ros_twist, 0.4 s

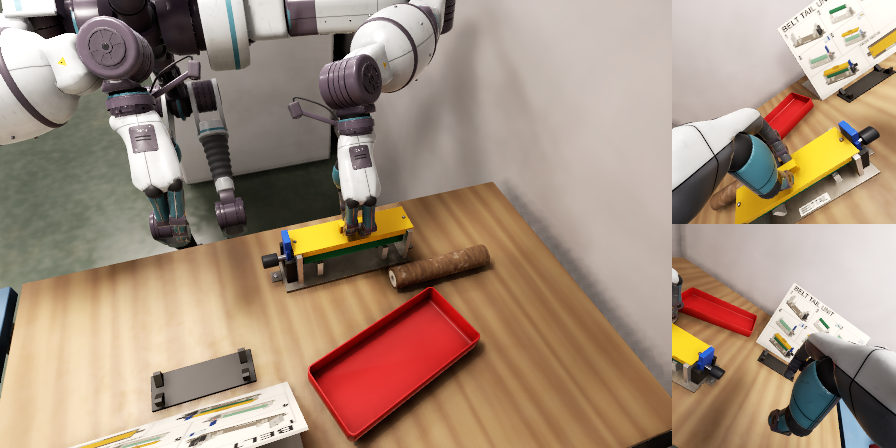R 665 58 202, 1 0 -100, 100 6 1, 38, tips 22 18 153, 21 98 155, 8 55 92. L 681 356 125, 0 -1 -100, -100 -3 0, 10, tips 22 -41 153, 30 -71 155, 5 -71 154. Base. Camera 1180 175 717, -63 19 -75, 25 97 3

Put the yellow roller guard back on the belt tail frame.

right_twist: {linear: {x: 0.000, y: 0.000, z: 0.000}, angular: {x: 0.00, y: 0.00, z: 0.00}}
right_gripper: {position: 0.038}
right_thumb: {thumb_x: 0.000, thumb_y: 0.000, thumb_z: 0.000}
right_index: {index_x: 0.000, index_y: 0.000, index_z: 0.000}
right_middle: {middle_x: 0.000, middle_y: 0.000, middle_z: 0.000}
left_twist: {linear: {x: -0.001, y: 0.001, z: -0.019}, angular: {x: 0.00, y: 0.00, z: 0.00}}
left_gripper: {position: 0.000}
left_thumb: {thumb_x: 0.006, thumb_y: -0.052, thumb_z: -0.023}
left_index: {index_x: -0.002, index_y: 0.033, index_z: -0.014}
left_middle: {middle_x: 0.002, middle_y: 0.019, middle_z: -0.008}
cmd_vel: {linear: {x: 0.000, y: 0.000}, angular: {z: 0.000}}
